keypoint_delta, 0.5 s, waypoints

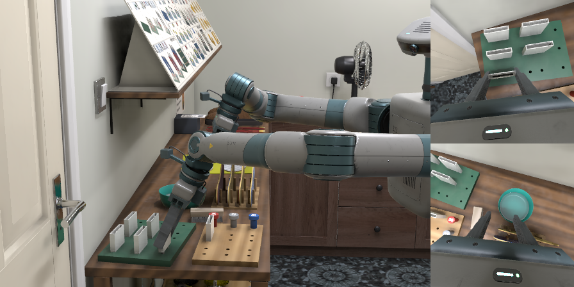R -40 498 1893, -42 91 -1, -2 0 100, 64. L -130 585 1527, -42 91 8, 20 1 98, 68. Base. Camera 1446, 0 22 98, 100 1 0

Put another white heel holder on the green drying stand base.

R500500500501500500500500500 L499521501499500490503500510 B500500500
